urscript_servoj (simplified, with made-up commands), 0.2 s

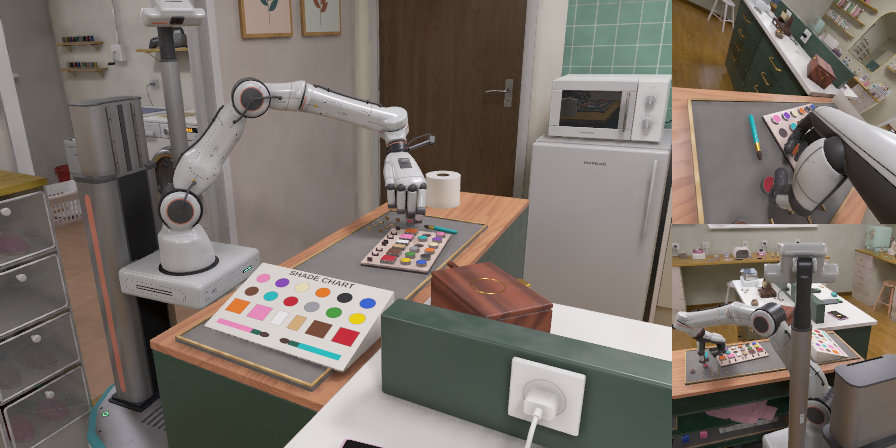R joints -38 31 78 -66 92 78, 641 281 33, 1 0 -100, 56 -83 1, 16, tips 24 40 155, 24 93 157, 9 61 104, -14 57 93, -30 55 84. Torso joints 330. Base. Camera 1099 -1121 535, -42 85 -33, 90 43 -4
servoj([-0.6630, 0.5400, 1.3620, -1.1486, 1.6052, 1.3530])
rq_move(225)
set_thumb([0.024, 0.040, 0.155])
set_index([0.024, 0.093, 0.157])
set_middle([0.009, 0.061, 0.104])
set_ring([-0.014, 0.057, 0.093])
set_little([-0.030, 0.055, 0.084])
set_torso([0.330])
set_base([0.000, 0.000, 0.0000])

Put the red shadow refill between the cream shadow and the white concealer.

servoj([-0.7132, 0.5373, 1.3685, -1.1387, 1.6006, 1.3515])
rq_move(226)
set_index([0.024, 0.093, 0.156])
set_middle([0.009, 0.062, 0.105])
set_ring([-0.015, 0.057, 0.094])
set_base([0.000, 0.000, 0.0001])
